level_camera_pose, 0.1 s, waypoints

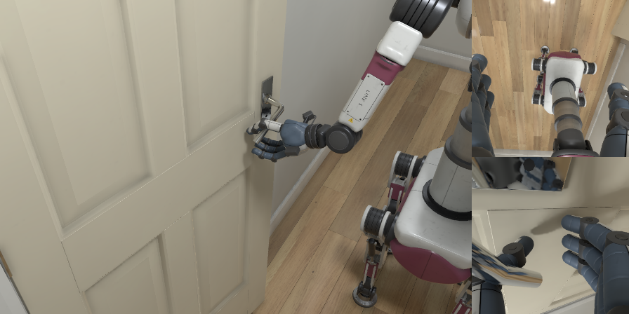R 59 810 983, -83 38 40, 42 91 -1, 31, tips 0 -28 146, 23 21 146, 0 21 146, -23 21 146. L 612 567 710, 0 100 0, -86 0 52, 126, tips 0 76 145, 23 -74 147, 0 -74 147, -23 -74 147. Camera 1753, 0 66 75, 100 0 0
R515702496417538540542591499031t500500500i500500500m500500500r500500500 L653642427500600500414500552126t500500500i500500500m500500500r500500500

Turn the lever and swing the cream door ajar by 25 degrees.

R519703492417537542539592496015t500509498
